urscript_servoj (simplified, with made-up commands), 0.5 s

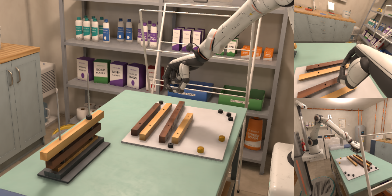R joints 44 25 102 48 29 -54, 621 -364 159, 20 27 -94, 81 -59 1, 6, tips 25 47 154, 25 84 157, 9 64 89, -15 60 80, -31 60 72. Torso joints 575. Base. Camera 221 1047 664, 32 -88 -34, -94 -35 2
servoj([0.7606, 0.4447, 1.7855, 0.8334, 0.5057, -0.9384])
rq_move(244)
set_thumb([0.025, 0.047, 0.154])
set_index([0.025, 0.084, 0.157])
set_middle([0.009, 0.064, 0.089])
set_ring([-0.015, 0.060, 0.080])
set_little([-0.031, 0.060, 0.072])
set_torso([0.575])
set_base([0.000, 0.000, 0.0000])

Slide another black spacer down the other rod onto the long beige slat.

servoj([0.5907, 0.3514, 1.7720, 0.6420, 0.5723, -0.7325])
rq_move(255)
set_thumb([0.025, 0.053, 0.152])
set_index([0.026, 0.077, 0.154])
set_ring([-0.015, 0.060, 0.079])
